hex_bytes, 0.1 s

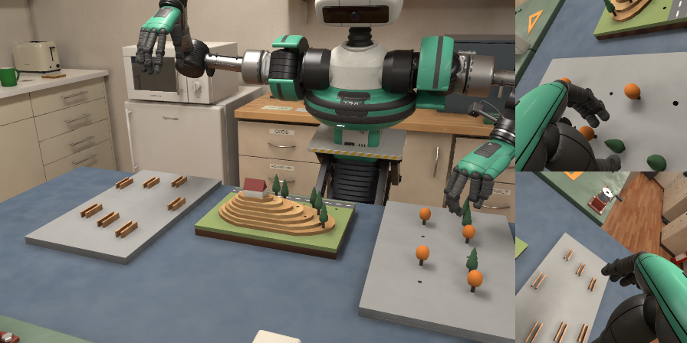R -215 129 1085, -1 100 0, -36 0 -93, 96, tips 15 -12 123, 21 106 124, 4 106 125, -13 107 122, -28 104 102. L 412 380 809, 0 100 0, 91 0 42, 42, tips 15 -18 124, 24 -75 125, 6 -75 125, -10 -40 66, -22 -39 60. Base. Camera 453, -1 35 94, 100 2 0

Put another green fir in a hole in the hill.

8008008008008008000008008008008008008008008008008008008008008008007FC80784F80080C811913800800800800800800800800800800800800800800800800800800
